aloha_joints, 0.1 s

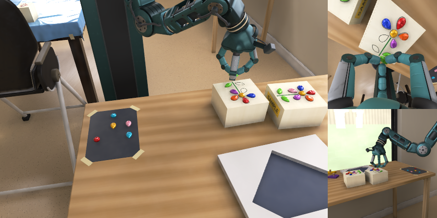R joints -32 25 96 30 -94 137, 440 293 869, -1 -1 -100, -9 -100 1, 13, tips 0 -14 136, 14 8 137, -11 7 136. Torso joints 655. Base. Camera 1018 -75 1299, -74 18 -64, 28 96 -5
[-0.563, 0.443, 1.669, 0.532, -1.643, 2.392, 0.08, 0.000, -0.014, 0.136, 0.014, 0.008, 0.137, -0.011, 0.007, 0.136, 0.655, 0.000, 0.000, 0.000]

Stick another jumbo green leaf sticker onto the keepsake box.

[-0.597, 0.483, 1.579, 0.554, -1.606, 2.338, 0.00, 0.000, -0.011, 0.134, 0.006, 0.004, 0.132, -0.006, 0.005, 0.133, 0.655, 0.000, 0.000, 0.000]
